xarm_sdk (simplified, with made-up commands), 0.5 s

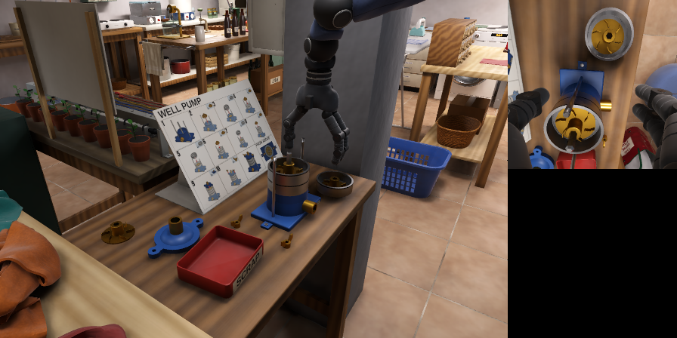R 303 -808 162, 0 -1 -100, -63 78 0, 121, tips 0 -73 177, 15 70 178, -15 71 178. Base. Camera 682 -1 554, -23 -86 -46, -97 26 -1
arm.set_servo_cartesian([302.8, -808.1, 161.8, -179.7, -0.2, -140.9])
arm.set_gripper_position(673)
arm.move_thumb(0.0, -72.5, 176.7)
arm.move_index(15.2, 69.8, 178.4)
arm.move_middle(-15.2, 71.3, 178.2)
base.move(0.0, 0.0, 0.0)

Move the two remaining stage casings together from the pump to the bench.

arm.set_servo_cartesian([378.5, -781.4, 161.9, -179.8, 0.1, -140.8])
arm.set_gripper_position(668)
arm.move_thumb(0.0, -72.1, 176.7)
arm.move_index(15.2, 70.7, 178.3)
arm.move_middle(-15.2, 71.4, 178.2)
